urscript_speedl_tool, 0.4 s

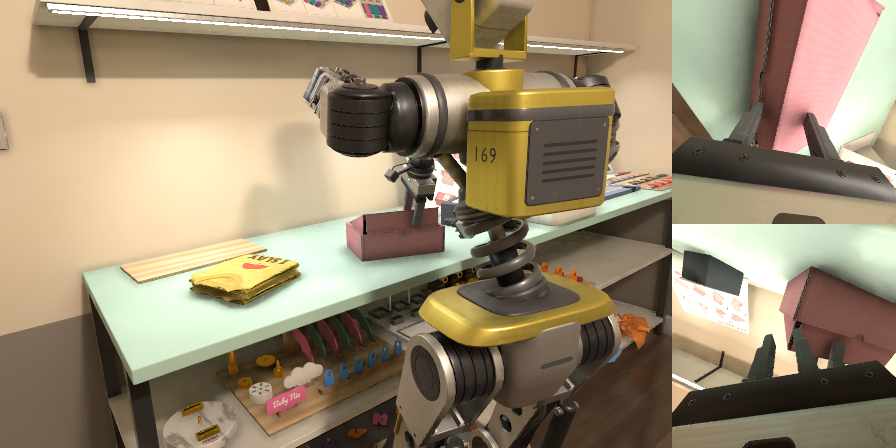R 294 287 1154, -33 23 92, -76 51 -40, 25. L 191 278 1183, -9 93 35, -21 -36 91, 56. Base. Camera 387, -1 24 97, 100 4 0

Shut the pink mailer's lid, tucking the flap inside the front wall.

speedl(in_tool([0.022, -0.008, -0.009, -0.12, -0.05, -0.71]), a=5) # right
rq_move(190) # right
speedl(in_tool([-0.001, -0.021, 0.021, 0.89, -0.01, -0.01]), a=5) # left
rq_move(126) # left
set_base([0.000, 0.000, 0.000])
